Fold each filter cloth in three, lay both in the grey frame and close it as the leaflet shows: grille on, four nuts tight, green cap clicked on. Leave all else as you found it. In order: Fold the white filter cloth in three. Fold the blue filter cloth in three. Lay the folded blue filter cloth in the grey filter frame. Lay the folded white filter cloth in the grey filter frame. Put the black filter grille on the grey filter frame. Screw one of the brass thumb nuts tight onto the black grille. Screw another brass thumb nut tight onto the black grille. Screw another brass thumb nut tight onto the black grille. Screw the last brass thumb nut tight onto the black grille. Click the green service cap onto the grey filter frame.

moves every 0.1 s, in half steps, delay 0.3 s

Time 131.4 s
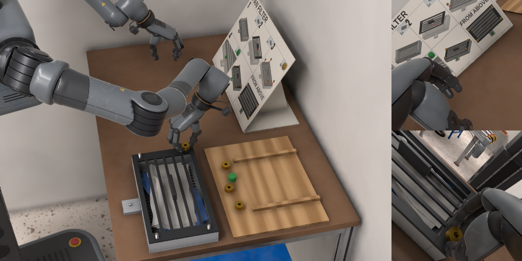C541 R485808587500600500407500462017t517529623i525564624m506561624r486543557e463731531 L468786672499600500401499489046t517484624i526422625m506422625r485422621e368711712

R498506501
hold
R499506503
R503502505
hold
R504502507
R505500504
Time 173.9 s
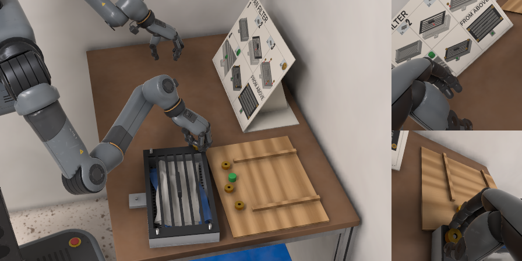C541 R494809588500600501592500461019t517528623i525563625m506563625r487540566e422773521 L468786673499600500401499489046t517484624i526422625m506422625r485422621e367711712

R499500498500534500500r500500497
R499500498499534503500r500500497
R499500498498532501500
R499500498500532500500m500484492r500501498
R499500498500532500500
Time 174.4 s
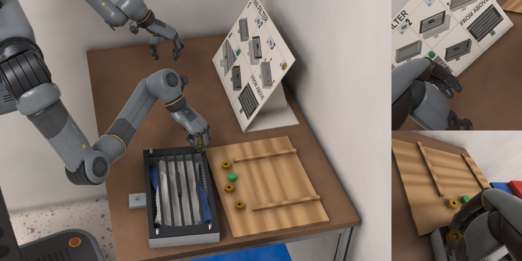C541 R494809588501600501576500435017t516529623i525562625m506563624r487540561e422775531 L468786673499600500401499489046t517484624i526422625m506422625r485422621e367711712

R499500498500530500500
R499500498500520500500r500501499
hold
hold
R499498498500492500500t504525491i499486495m500488495r500501499
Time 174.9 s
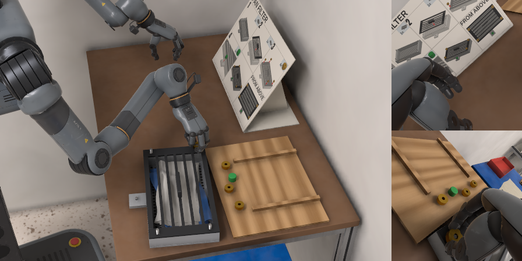C541 R494809588500600501553500415017t516529623i525562625m506563624r487541558e423776541 L468786673499600500401499489046t517484624i526422625m506422625r485422621e367711712

R499496498500482500500t501509498i500495499m500496499r500500499
R499490498500462500500t500499500i500501500m500501500r500499500
R499486498500440500500t499499500i500501500r500499501
R498484501502420499500t499499499i500501499m500502499
R498486501502404499500t500499500i500502500m500503500
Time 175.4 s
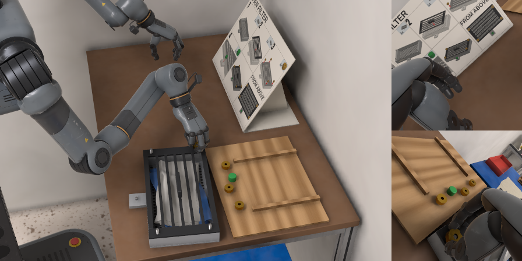C541 R494809588500600500555500417018t517528623i525562625m506563624r486542557e423776540 L468786673499600500401499489046t517484624i526422625m506422625r485422621e367711712

R497492502500396500500t500495500i501506500m500506500r500500502e499468388
R497498502500392500500i501507500m500506500r500499505e505454386
R498500501502392499500r500499505
R498498501503394498500r500499506
R497496502503394498500
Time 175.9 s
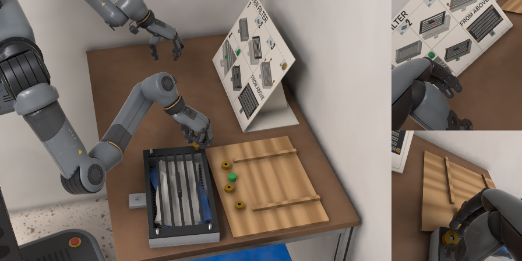C541 R494806588500600500597500477025t516525623i525567625m506567624r487541558e422772517 L468786672499600500401499489046t517484624i526422625m506422625r485422621e368711712

R497498502503396501500r500500503
R499502503503398501500
R501508502503404501500r500500501
R503504501504438500500
R504498500504476500500
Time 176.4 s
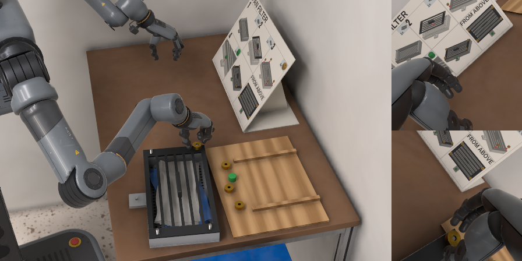C541 R493806588500600499573501568033t516522623i526572625m506571624r487540565e428754495 L468786672499600500401499489046t517484624i526422625m506422625r485422621e367711712

hold
R499496498500500500500
R500498500
Rt501501500i500498500m500499500
R504504500t501504500i500495500m500496500
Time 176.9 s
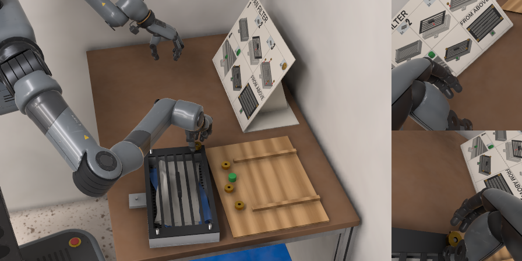C541 R494807589500600501534499594033t516522623i526572625m506571624r487540566e437742493 L468786673499600500401499489046t517484624i526422625m506422625r485422621e367711712

R507508496
R507508496t500504500i500495500m500496500
R505506497t500503500i500495500m500496500
R503502498500522500500t499500500i500495500m500496500
R502500499500550500500t500498500i500499500m500496500
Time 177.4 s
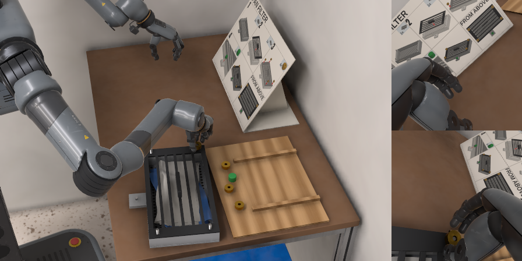C541 R494808588500600501534499594027t517525623i525568625m506568624r487540566e437742493 L468786673499600500401499489046t517484624i526422625m506422625r485422621e367711712

R500500500500564500500m500496500
R498500501500568500500m500496500
R500500500500568500500m500496500
R500500500500568500500m500496500
R501500502498566501500t501512498i500494498m500496498
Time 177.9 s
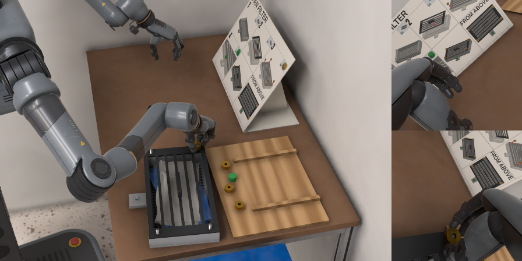C541 R495809588499600501561500580023t517524623i525564625m506562624r487540566e432749493 L468786673499600500401499489046t517484624i526422625m506422625r485422621e367711712

R501500502498566501500t502525493i499488496m500492495r500500497
R501498502500568500500t504535487i499483494m500487493
R501498502499568498500r500500497
R504498502497568499500t507534486i499483494m500487494r500500497
R504498502498568501500r500500497
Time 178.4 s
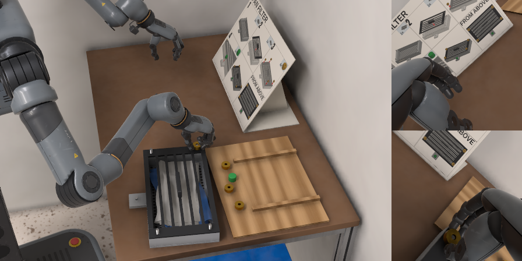C541 R495809587499600501596501529018t516526623i525562624m506558623r487540566e422765503 L468786672499600500401499489046t517484624i526422625m506422625r485422621e368711712

R504498502500568500500m500488494r500500497
R504498502500566500500r500500497
R504498502500566500500
R504498502498566501500
R504498502498568501500t510534486i499485494r500501498
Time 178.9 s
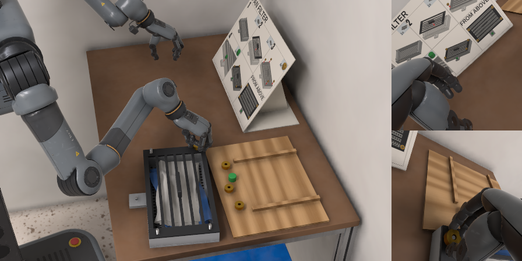C541 R495809587500600502594501466016t514527623i525561624m506557623r487540561e419774521 L468786672499600500401499489046t517484624i526422625m506422625r485422621e367711712

R506498501500566500500
R504498502500544500500
Rt510534486r500502499
hold
R504498502500500500500
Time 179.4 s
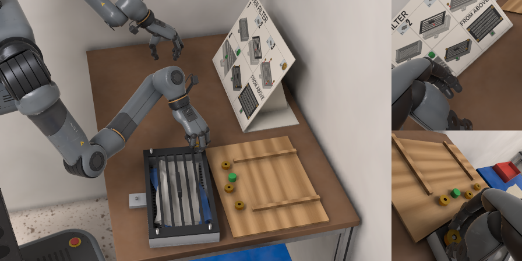C541 R494809587500600502557501418016t514527623i525561624m506557623r487541557e420777541 L468786673499600500401499489046t517484624i526422625m506422625r485422621e367711712

Rt509530489i499486495m500489495
R506496501500494500500t504513497i499494498m500495498
R506494501500486500500t499500500i500501500m500501500
R505492504500468500500t500499500
R505488504500448500500t500499500i500501500m500502500e505498443
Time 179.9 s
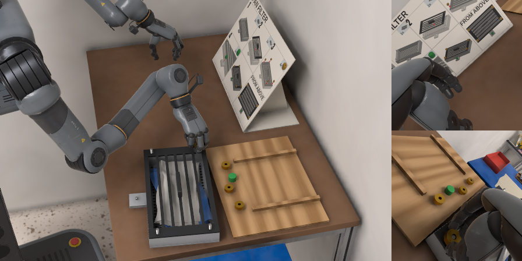C541 R494809587501600501550501414016t514527623i525561624m506557623r486543556e420777544 L468786672499600500401499489046t517484624i526422625m506422625r485422621e367711712

R502486503500438500500t500499500i500502500m500501500
R502486503500436500500t500497499i500504500m500504499r500499501
R501496502498440501500t501495500i501507500m500511500r500499505
R499506503498442501500t502498500i501506500m500510500r500497506
R498510501500460500500r500498507
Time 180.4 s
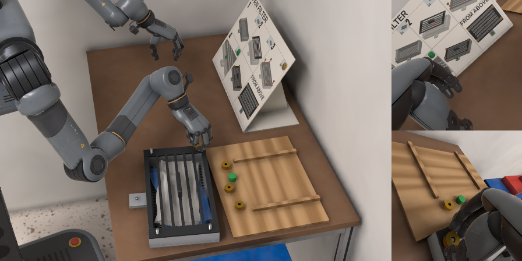C541 R495807588501600501577500436022t514524624i525563624m506561624r486543556e420776533 L468786673499600500401499489046t517484624i526422625m506422625r485422621e367711712

Rt502501500i500502500r500499505
Rr500500504
Rt501501500
hold
hold
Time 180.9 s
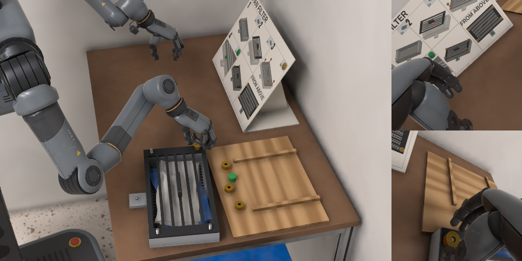C541 R495807588500600500596500471034t516521623i526571624m506571624r487540564e420774521 L468786672499600500401499489046t517484624i526422625m506422625r485422621e367711712

R497504499t500504500i500496500m500497500
R494510499
R493510500t500504500i500496500m500496500
R496506500t500503500i500496500m500496500
R498502501500502500500t500503500i500496500
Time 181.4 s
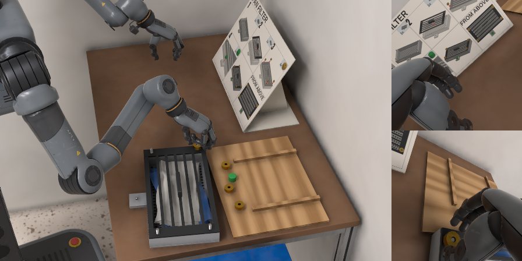C541 R495808588500600500596500471032t517523623i526570624m506571624r487540566e419775521 L468786673499600500401499489046t517484624i526422625m506422625r485422621e367711712

R500500500500506500500t500503500i500496500m500496500
R499500498501516502500t500503500i500501500m500496501
R499500498501526502500t500498500e506504525
R500500500500532500500t501505499i500496499m500499499
R501500502499534498500t502518495i499489497m500493496r500500498
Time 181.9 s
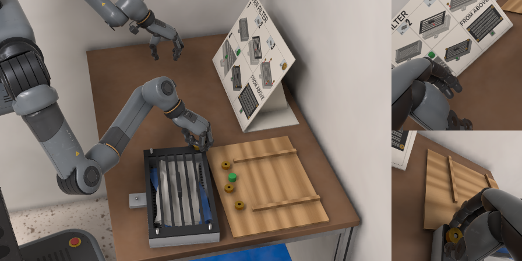C541 R494809588500600500595500469022t517527623i525565625m506565624r487540566e418775522 L468786673499600500401499489046t517484624i526422625m506422625r485422621e367711712

R500500500498532501500t503527491i499485496m500489494r500500497
R500500500498532501500t504529489i499486495m500487494
R502500499500532500500t504525491i499488496m500489495r500500497
R502498499500532500500t506528489i499486495m500487494r500500497
R502498499500534500500t507531488i499485495m500486494
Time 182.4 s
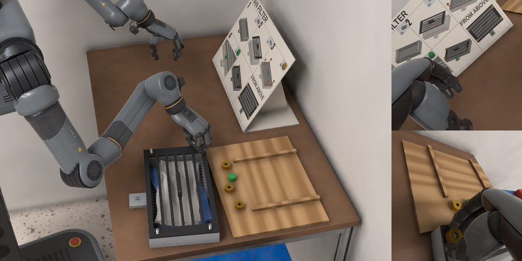C541 R494809588500600500583500444018t515529623i525564624m506563624r487540565e419777530 L468786673499600500401499489046t517484624i526422625m506422625r485422621e367711712

R501500497500534500500t508532486m500485493r500500497
R499500498500532500500i499485495
R499500498498530501500t508532486r500501497
R499498498498518501500
R499498498500508500500
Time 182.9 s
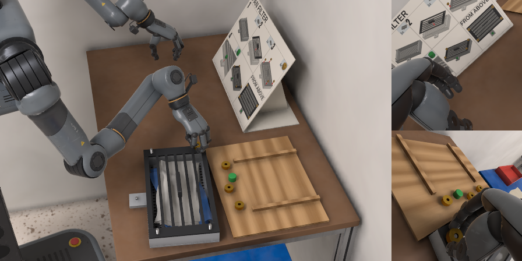C541 R494809588500600501562501422017t514529623i525563624m506563624r487540561e420777541 L468786673499600500401499489046t517484624i526422625m506422625r485422621e367711712

Rt507531487r500501499
hold
R498498497500498500500t505524491i499489496m500488494
R498498497500492500500t502508498i500496499m500496499e503498486
R498496497500484500500t500499500i500501500m500501500r500499501e502498477
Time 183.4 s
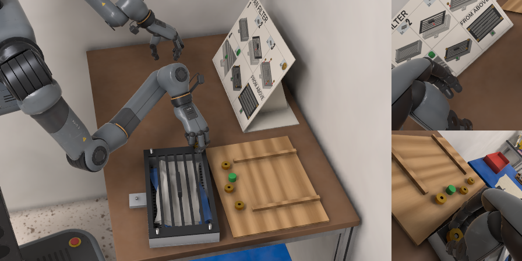C541 R494809588500600500550500413017t515530623i525562624m506564624r487541557e420777545 L468786673499600500401499489046t517484624i526422625m506422625r485422621e367711712

R498490497500464500500t500499500i500501500m500501500
R497486499500444500500t500499500i500502500m500502500
R497486499500438500500t500500499i500502500m500503500
R497490499502438499500t500496499i501506500m500506500r500500501
R500498500502440499500t500495500r500499505e498490428
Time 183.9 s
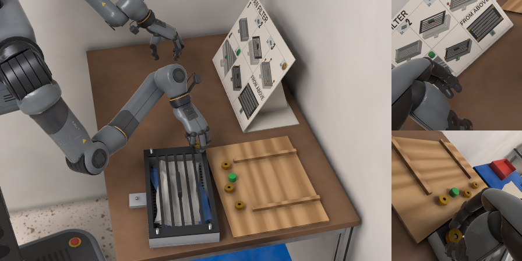C541 R494809588500600500562500421022t516527623i525564624m506565624r487541558e420777540 L468786673499600500401499489046t517484624i526422625m506422625r485422621e367711712

R498504501500444500500t501496501r500499506
R498506501500466500500i500502500r500500506
Rr500500504
hold
R500498500500500500500
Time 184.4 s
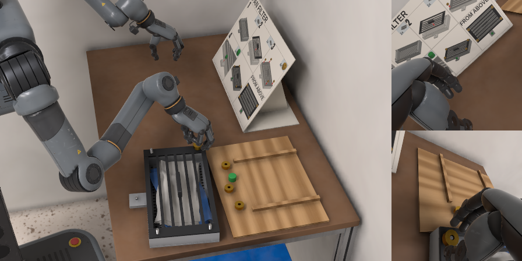C541 R494807588500600500594500466032t516522623i526570624m506571624r487540562e419775523 L468786672499600500401499489046t517484624i526422625m506422625r485422621e368711712

Rr500500501
R500500500t500503500i500498500m500498500
R500506500t500506500i500496500m500496500
R500510500i500496500m500496500
R500510500t500505500i500496500m500496500
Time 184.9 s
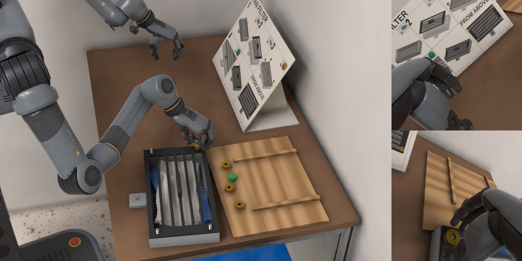C541 R494807588500600500596500471033t517522624i526571624m506571624r487540566e419775521 L468786673499600500401499489046t517484624i526422625m506422625r485422621e367711712

Rt500504500i500496500m500496500
R500502500500502500500t500499500i500496500m500496500
R500502500500506500500t500499500i500501500m500495500
R500502500500516500500t501513496i500495498m500495498r500500499
R498500501501526502500t503526491i499489496m500490495r500500497
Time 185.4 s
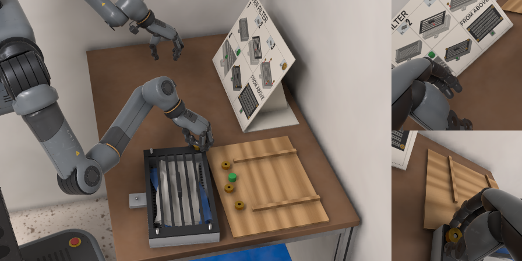C541 R494809588500600500596500470022t517528624i525566625m506566624r487540567e419775521 L468786673499600500401499489046t517484624i526422625m506422625r485422621e367711712

R500500500500532500500t504530489i499486496m500488494
R502498499500534500500t504523493i499488497m500490496r500500497
R502498499500534500500t505526491i499487496m500489495r500500497
R501500497500532500500t507529488i499485495m500488494r500500497
R499500498500532500500t508532486i499484494m500486493r500500497
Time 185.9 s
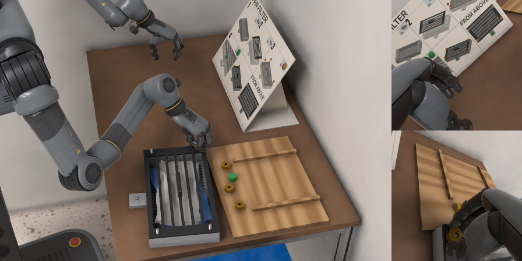C541 R494809588500600500589500454017t515530623i525565624m506563624r487540564e419776527 L468786673499600500401499489046t517484624i526422625m506422625r485422621e367711712

R500498500500532500500t509532486r500500497e508498532
R502498499498532501500t510532486
R501498497498534501500m500486494r500501498
R501498497500534500500
R502498499500532500500
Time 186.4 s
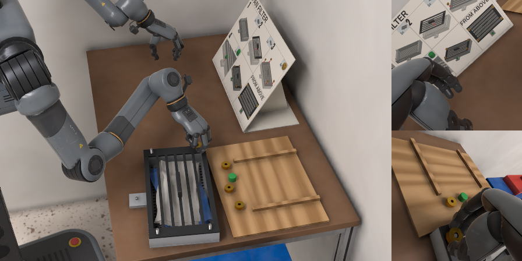C541 R494809588500600501571501430016t512531623i525564624m506563623r487540560e419777536 L468786673499600500401499489046t517484624i526422625m506422625r485422621e367711712

R502498499500520500500t512532486r500501499
hold
hold
R501498497500494500500t511525491i499489496m500489495r500501499
R499494498500484500500t504509498i500496499m500496499r500501500
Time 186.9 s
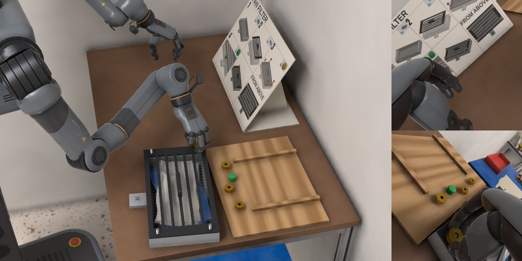C541 R494809588500600500551500414016t511531623i525563624m506563624r487541558e420777545 L468786673499600500401499489046t517484624i526422625m506422625r485422621e367711712

R500490500500464500500t499500500i500501500m500501500r500499500
R500486500500446500500t499499500i500501500r500499501e500500439
R498484501502438499500t499499500i500501500m500502500
R496488500502438499500t500499499i500502500m500503500
R496498500500440500500t501494499i501506500m500506500r500500501
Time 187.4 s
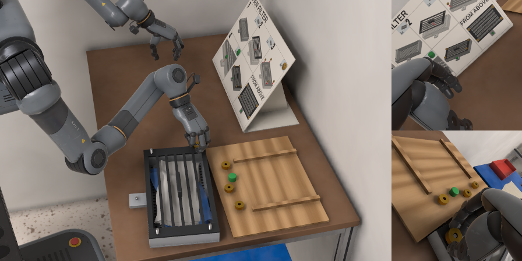C541 R494809588499600500562500422019t512529623i525565624m506563624r486542557e420777541 L468786673499600500401499489046t517484624i526422625m506422625r485422621e367711712

R497506502500446500500t503493500m500506500r500499505
R498506501500466500500t504495501r500499505
Rt504498501r500499506
Rr500500505
hold
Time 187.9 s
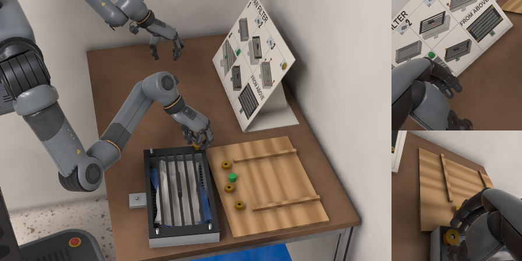C541 R494807588500600500594500466029t512524623i526570624m506570624r487541559e419775524 L468786672499600500401499489046t517484624i526422625m506422625r485422621e368711712

Rt501500500
Ri500500501m500500501
R502504499t501505500i500497501m500496501
R502508499i500496500
R502510499t500505500i499494500m500494500
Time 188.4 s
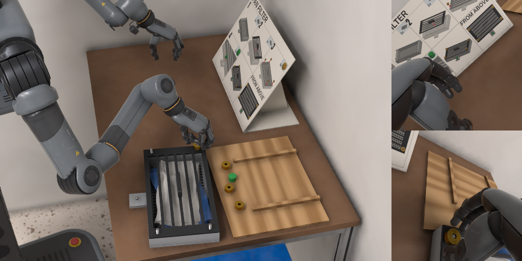C541 R494807588500600500596500471033t516522624i526571624m506571624r487541566e418775522 L468786673499600500401499489046t517484624i526422625m506422625r485422621e367711712

Rt500504500i499494500m500494500
R499504498t500504500i500495500m500494500
R499502498500502500500t500499500i500496500m500499500
R499502498500510500500t501511497i499493498m500494497r500500499
R500502500500522500500t502524492i499487496m500488494r500500497e505504520
